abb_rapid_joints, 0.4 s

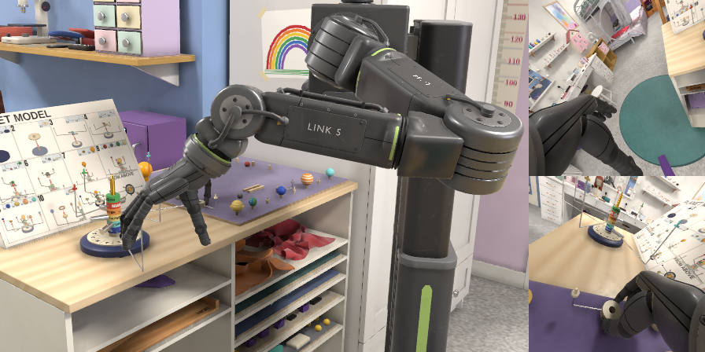R joints 11 59 -36 96 86 -43 -26, 428 -268 22, -16 20 -97, 78 62 0, 15, tips 13 19 104, 12 55 105, 6 37 60, -8 34 54, -18 33 49. L joints 115 134 -113 134 66 -62 14, 287 470 217, 0 0 -100, -99 -17 0, 81, tips 13 10 103, 18 -89 104, 3 -90 105, -11 -90 102, -24 -88 86. Torso joints 810. Base. Camera 57 1223 525, 13 -95 -27, -99 -14 2
T_ROB_R: MoveAbsJ [11.4,59.1,-36.1,96.5,86.3,-43.5,-25.6], vmax, fine, tool0;
T_ROB_R: g_MoveTo 14.7;
T_ROB_R: Set_thumb [12.7,18.7,104.4];
T_ROB_R: Set_index [12.5,55.3,105.4];
T_ROB_R: Set_middle [5.7,36.8,60.2];
T_ROB_R: Set_ring [-8.3,33.6,53.9];
T_ROB_R: Set_little [-17.9,32.7,48.5];
T_ROB_L: MoveAbsJ [114.7,134.3,-113.0,134.2,66.1,-62.0,13.6], vmax, fine, tool0;
T_ROB_L: g_MoveTo 80.6;
T_ROB_L: Set_thumb [12.7,10.3,103.3];
T_ROB_L: Set_index [17.7,-89.1,104.2];
T_ROB_L: Set_middle [3.3,-89.6,105.2];
T_ROB_L: Set_ring [-10.5,-90.1,102.1];
T_ROB_L: Set_little [-23.7,-87.9,85.7];
Set_torso [810.1];
Set_base [0.0,0.0,0.0];

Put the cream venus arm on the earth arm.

T_ROB_R: MoveAbsJ [11.6,59.7,-35.9,97.4,86.2,-43.8,-24.7], vmax, fine, tool0;
T_ROB_R: g_MoveTo 0.4;
T_ROB_R: Set_thumb [13.7,36.7,99.4];
T_ROB_R: Set_index [15.6,38.2,99.8];
T_ROB_R: Set_middle [5.7,36.8,56.4];
T_ROB_R: Set_ring [-8.2,33.6,51.0];
T_ROB_R: Set_little [-16.9,32.7,46.5];
Set_base [0.1,0.1,0.0];
